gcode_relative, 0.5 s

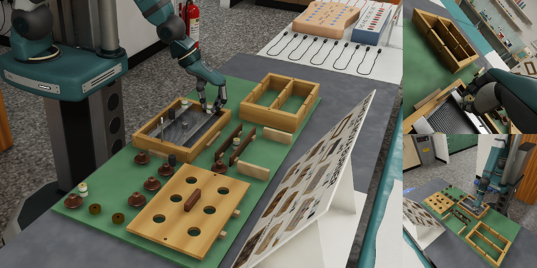R -35 522 71, 4 -1 -100, -20 98 -2, 9, tips 15 34 125, 24 57 126, 6 59 126. Base. Camera 960 985 664, -76 -37 -53, -46 89 3

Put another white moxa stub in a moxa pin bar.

G91 G1 X-0.2 Y0.7 Z-6.9 A0.0 B0.0 C0.0 S9.1
M100 (thumb) -1.0 -9.4 2.1
M100 (index) 1.3 6.1 2.0
M100 (middle) -0.3 4.2 1.4
